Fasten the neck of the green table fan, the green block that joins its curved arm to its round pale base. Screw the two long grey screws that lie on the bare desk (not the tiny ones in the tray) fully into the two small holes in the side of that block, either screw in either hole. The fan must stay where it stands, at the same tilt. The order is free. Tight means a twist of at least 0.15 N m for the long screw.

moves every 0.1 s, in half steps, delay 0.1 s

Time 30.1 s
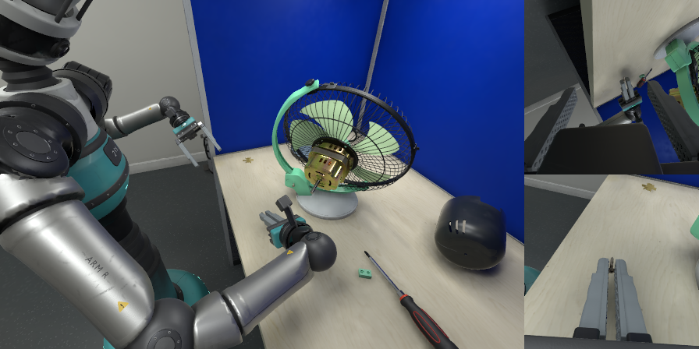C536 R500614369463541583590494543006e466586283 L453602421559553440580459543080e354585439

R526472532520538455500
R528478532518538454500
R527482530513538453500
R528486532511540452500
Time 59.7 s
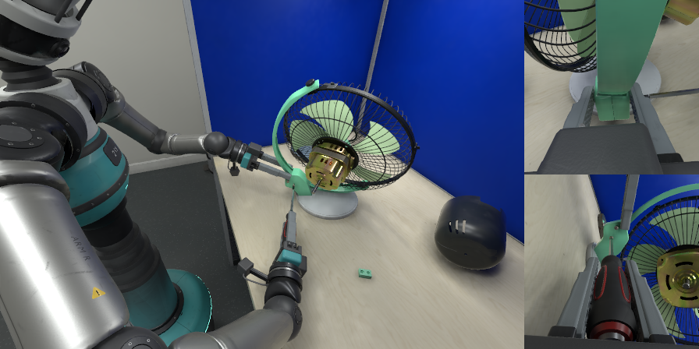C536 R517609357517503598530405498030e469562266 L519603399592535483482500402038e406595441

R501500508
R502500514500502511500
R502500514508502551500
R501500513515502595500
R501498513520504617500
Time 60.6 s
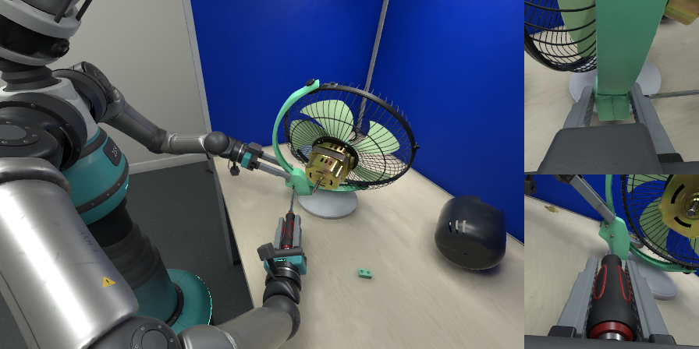C536 R518609357520502598595476481030e472560267 L519603399592535483481500402038e406595442

R502496510522504623500
R502496510522506623500
R502498510522506623500e515484511
R504498509522506623500
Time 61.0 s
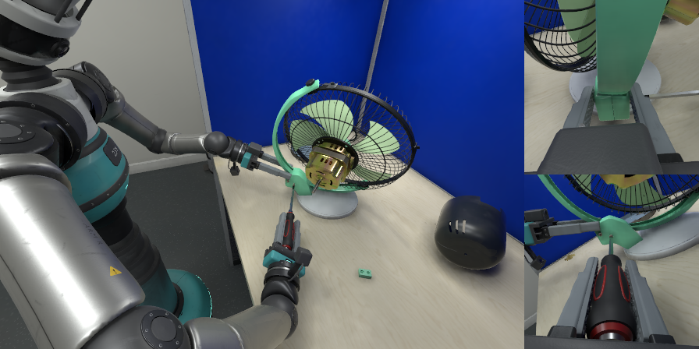C536 R518609358521502598577561482030e474557268 L519603399592535483481500402038e406595442

R504498509522506623500
R504498509520506622500e506492504
R502500510518506613500
R502500510513504575500
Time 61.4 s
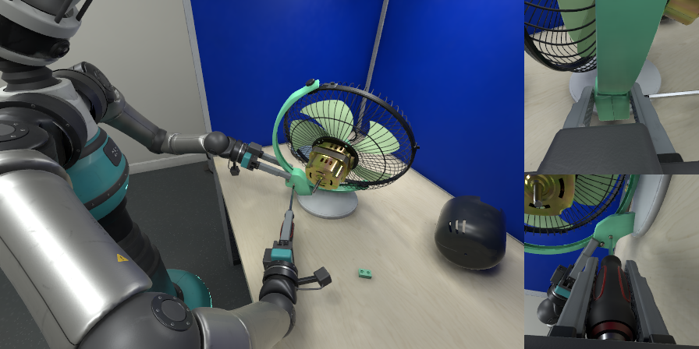C536 R518609358523504597491600498030e476554269 L519603399592535483481500402038e406595442

R502500510506502530500
hold
hold
R502498504
R500498500498500496500e493506492
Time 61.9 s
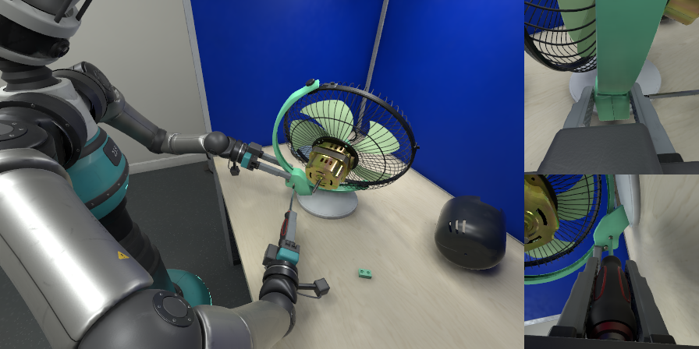C536 R518609358523505597470595503030e476553270 L519603399592535483481500402038e406595442

R500498500492500454500e487512488
R500498500484498409500
R500498500482496387500
R500498500479496381500
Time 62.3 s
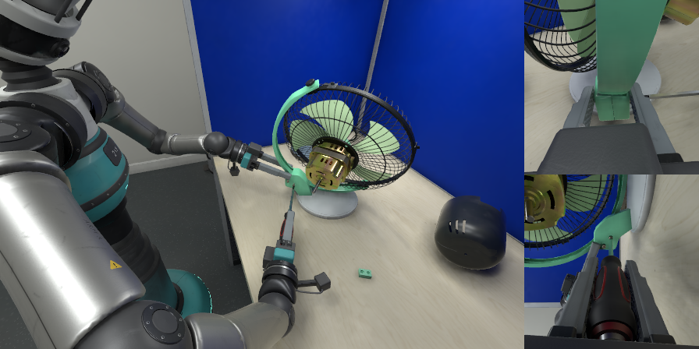C536 R518609357523504597503600495030e474555268 L519603399592535483482500402038e406595441

R498498501479496381500
R498498501479496381500
R498498501479494381500
R498500501479494381500
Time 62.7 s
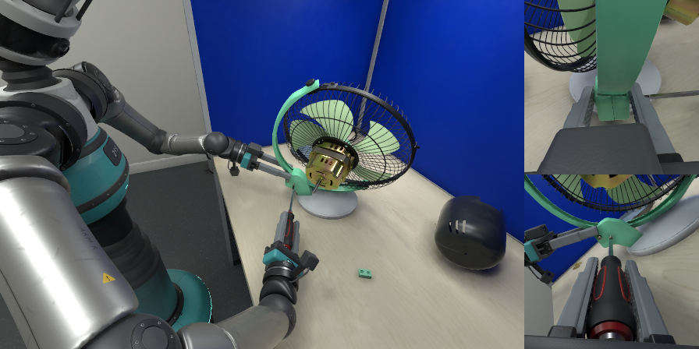C536 R518609357522502597579559481030e472559267 L519603399592535483482500402038e406595441

R498500501480496383500
R496500502480496383500
R499500503477496382500e497504499
R499502503477496382500
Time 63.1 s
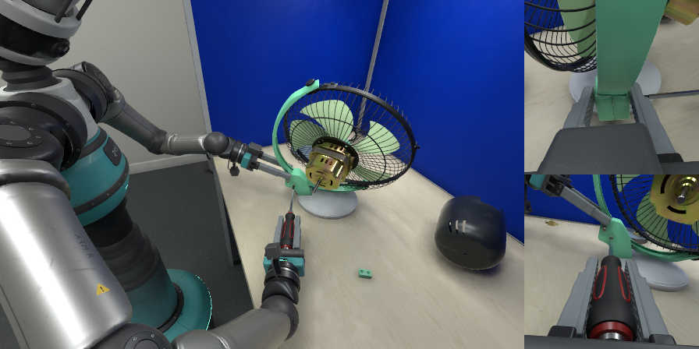C536 R517608357519501598591463482030e470562266 L519603399592535483482500402038e406595441

R499502503477496382500
R499502503480496389500e503496501
R502502504486496430500
R502500506494498474500
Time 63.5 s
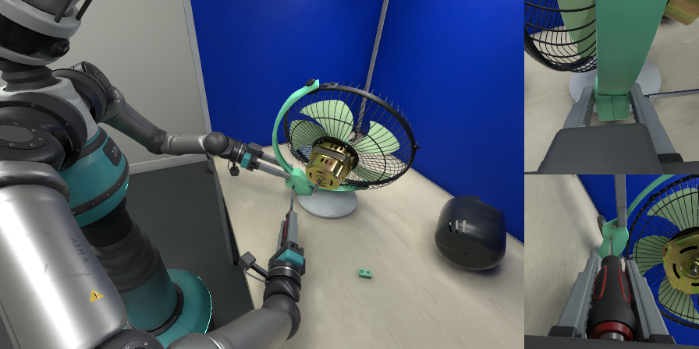C536 R517609357518503598541409495030e469562266 L519603399592535483482500402038e406595441

R502502510
R502500514500502511500
R502500514509502553500
R501498513516502597500
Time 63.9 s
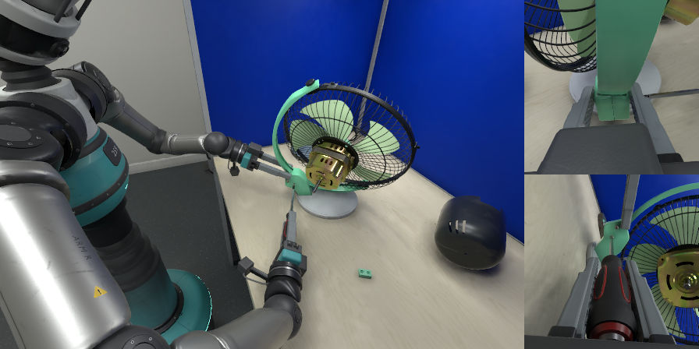C536 R517609358518503598532405497030e470562266 L519603399592535483482500402038e406595442

R501498513520504617500
R501496513521504621500
R503496512522504623500
R503496512522504623500
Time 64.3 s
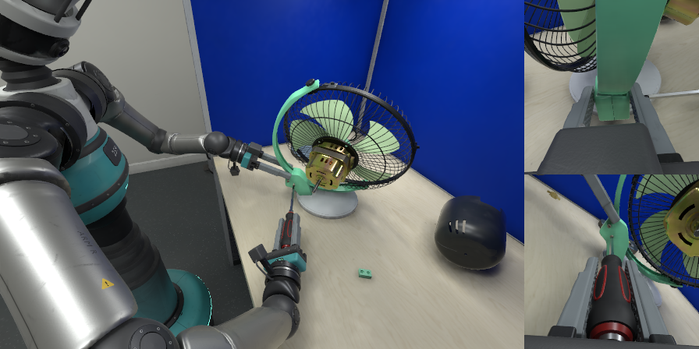C536 R517609358519502598588455483030e471560267 L520603399592535483482500402038e406595442

R503496512522504623500
R505496511522504623500
R505496511522504623500
R505498511522506623500
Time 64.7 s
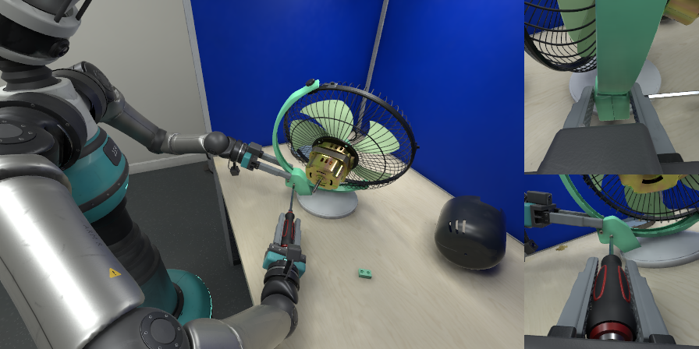C536 R518609358521502598589542480030e473558268 L520603399592535483482500402038e406595442

R505498511522506623500
R505498511522506623500
R504498509520506624500
R504498509518506613500
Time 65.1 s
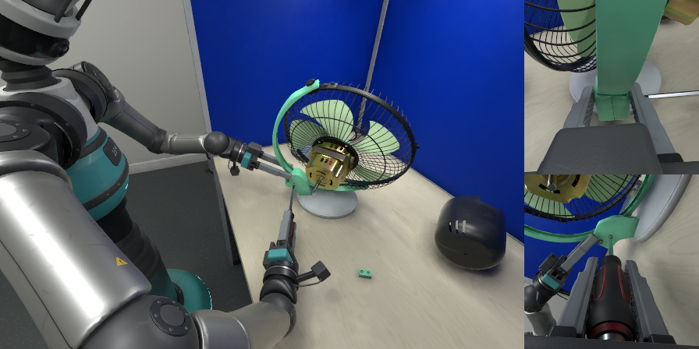C536 R518609358522503597523597492030e475555270 L520603399592535483482500402038e406595442

R502498504512504573500
R499498498505502522500
R501498497492500460500
R501498497484496409500e497506499
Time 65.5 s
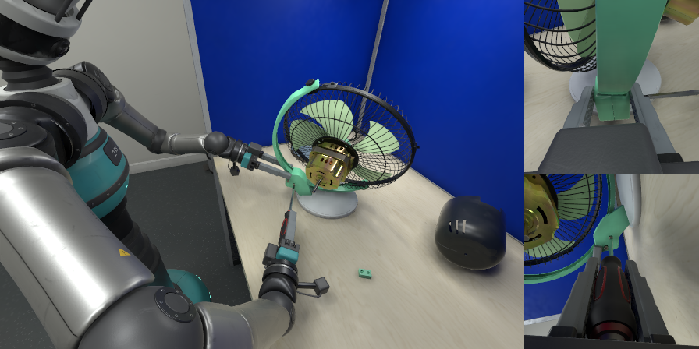C536 R518609358523505597472596502030e476553270 L519603399592535483482500402038e406595441

R500498500482496387500
R500498500480496383500
R500498500479496381500
R498498501479494381500
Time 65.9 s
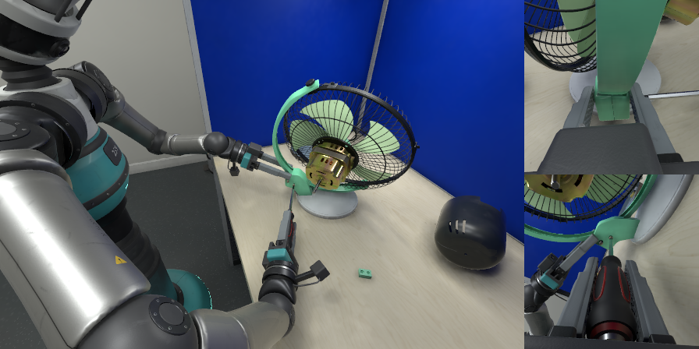C536 R518609358523503597545588487030e475555269 L519603399592535484482500402038e406595441

R498498501480496383500
R498500501480496383500
R498500501479494381500
R498500501479496381500
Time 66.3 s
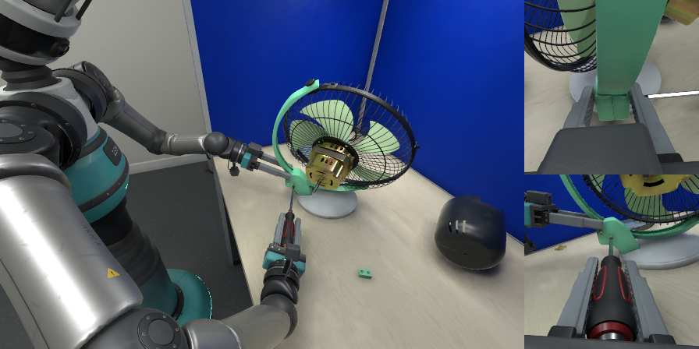C536 R518608358521501598596518479030e473558268 L519603399592535484482500402038e406595441

R498500501479496381500
R498502501480496389500
R498502501487498432500
R500500500495500476500
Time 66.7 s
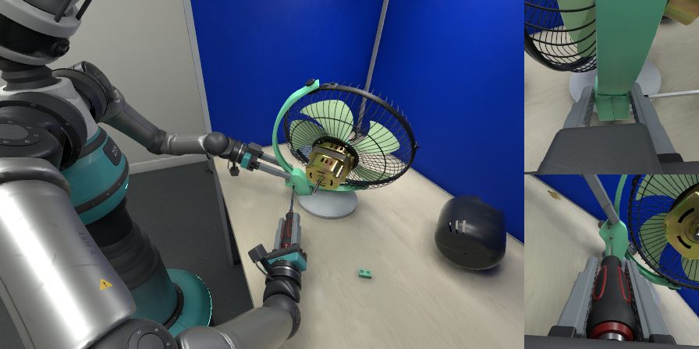C536 R517608358518502598576436487030e471561267 L519603399592535484482500402038e406595441

hold
hold
R500502500491498452500
R500502500484496409500
